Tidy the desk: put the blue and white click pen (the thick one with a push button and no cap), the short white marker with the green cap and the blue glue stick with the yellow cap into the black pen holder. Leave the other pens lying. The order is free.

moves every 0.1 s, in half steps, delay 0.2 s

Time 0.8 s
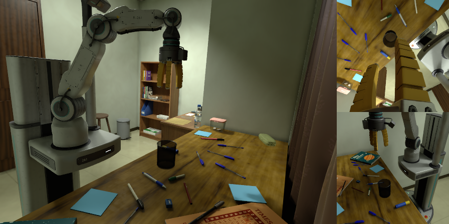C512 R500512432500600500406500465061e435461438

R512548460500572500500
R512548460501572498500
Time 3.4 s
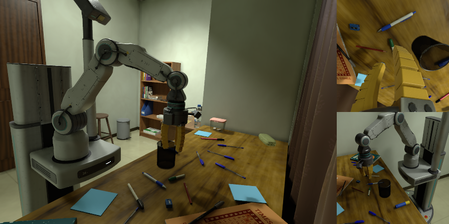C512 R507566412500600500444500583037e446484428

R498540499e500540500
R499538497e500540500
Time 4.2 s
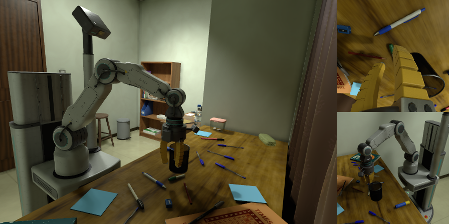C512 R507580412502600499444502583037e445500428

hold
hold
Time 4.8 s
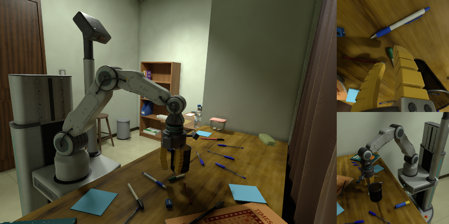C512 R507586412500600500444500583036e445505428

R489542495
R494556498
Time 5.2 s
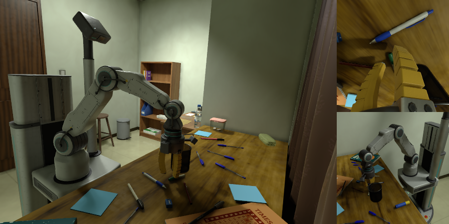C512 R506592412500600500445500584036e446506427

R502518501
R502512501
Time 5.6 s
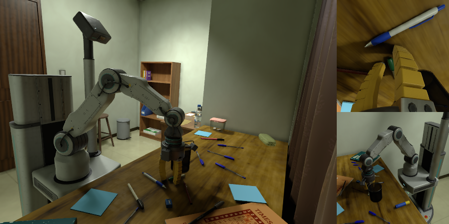C512 R507597412500600500445500583037e448508427

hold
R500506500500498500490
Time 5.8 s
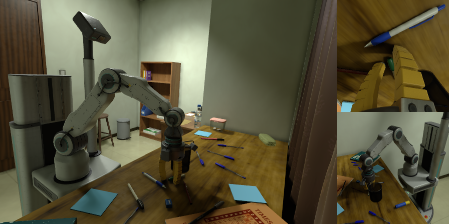C512 R507597412500600500445500583037e448508427

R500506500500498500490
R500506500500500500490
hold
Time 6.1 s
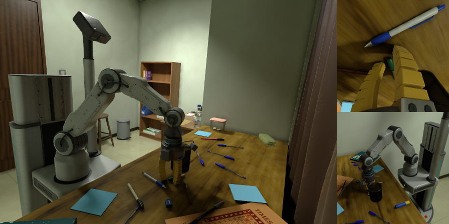C512 R507597412500600500445500583037e448508427

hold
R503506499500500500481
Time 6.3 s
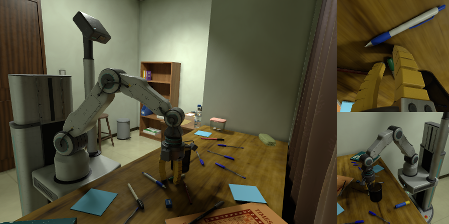C512 R507597412500600500444500583037e448508427

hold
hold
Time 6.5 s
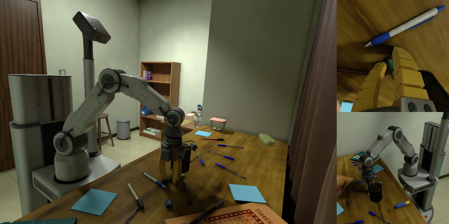C512 R506597412500600500444500583030e448508427

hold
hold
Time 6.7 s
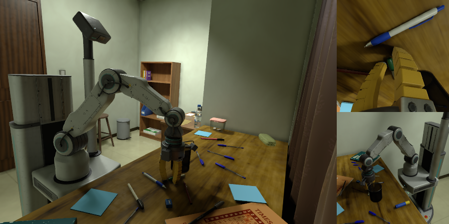C512 R506597412500600500444500583029e449508427

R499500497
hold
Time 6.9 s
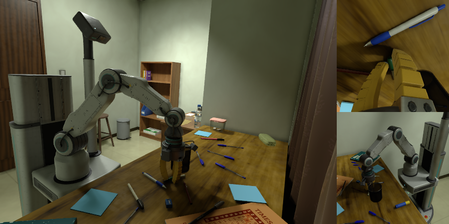C512 R507597412500600500444500583021e449508427

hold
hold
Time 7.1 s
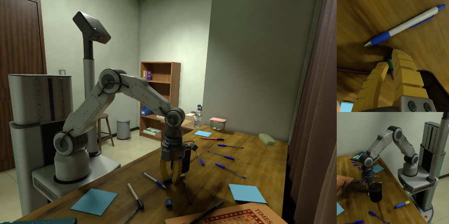C512 R507597412500600500444500583020e449508427

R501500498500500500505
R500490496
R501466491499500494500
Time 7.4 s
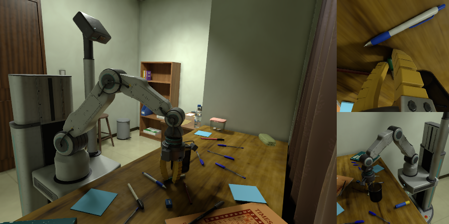C512 R507597412500600500444500583020e449508427

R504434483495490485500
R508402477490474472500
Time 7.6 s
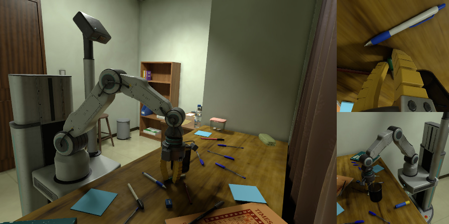C512 R507597412500600500444500583020e449508427

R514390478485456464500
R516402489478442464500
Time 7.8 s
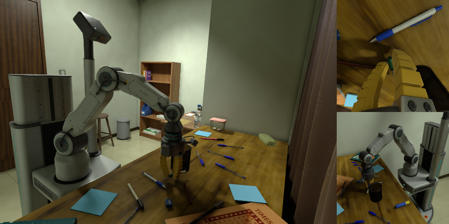C512 R507590411505600499442504582020e445505427

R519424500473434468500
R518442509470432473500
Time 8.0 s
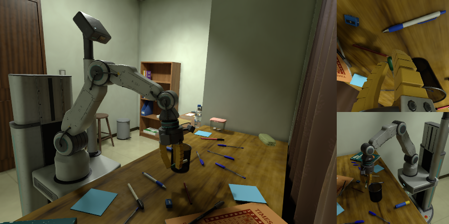C512 R509578408518598495432517571020e436500429

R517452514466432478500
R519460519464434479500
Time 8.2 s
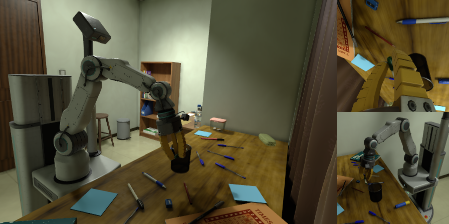C512 R511570408532594491420532551020e429496431

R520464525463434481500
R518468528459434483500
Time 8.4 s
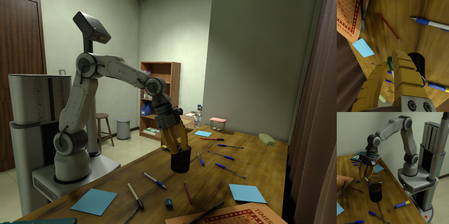C512 R513564410542590489413543525020e425494433

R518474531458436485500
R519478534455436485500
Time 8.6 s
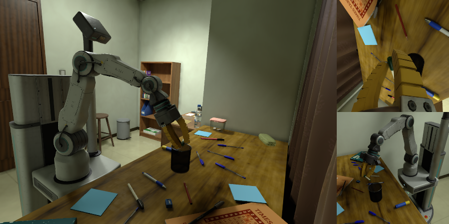C512 R515561412551585488414551497020e421493435

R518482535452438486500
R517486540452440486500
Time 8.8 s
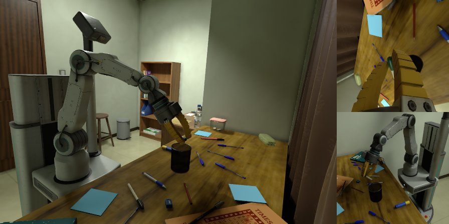C512 R517558416559580488421553468020e418492436

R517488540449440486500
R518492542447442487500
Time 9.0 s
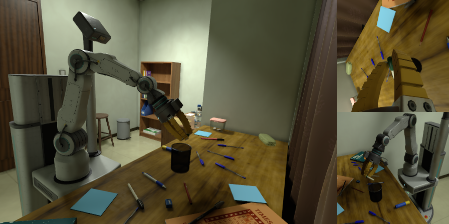C512 R519556419566575489435549442020e416492437

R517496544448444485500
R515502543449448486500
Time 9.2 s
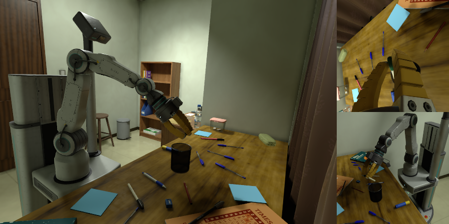C512 R521554424572569490452539421020e415491438

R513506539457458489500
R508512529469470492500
